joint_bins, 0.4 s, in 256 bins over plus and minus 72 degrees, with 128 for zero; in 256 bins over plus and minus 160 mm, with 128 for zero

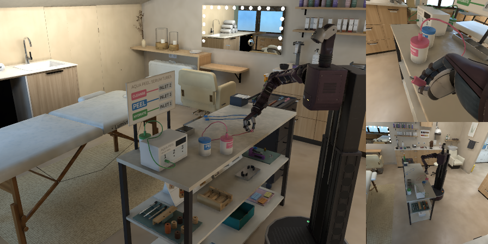R joints 43 69 -80 127 26 -33 87, 386 -125 960, -7 52 -85, 100 9 -2, 8, tips 12 27 104, 21 47 105, 7 47 105, -8 36 47, -18 35 42. Torso joints 786. Base. Camera 806 1717 1713, -1 -94 -35, -100 1 0

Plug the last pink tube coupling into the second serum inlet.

123 132 125 138 153 123 138 0 128 128 128 128 128 128 127 129 129 128 128 128 128 128 128 128 128 128 128
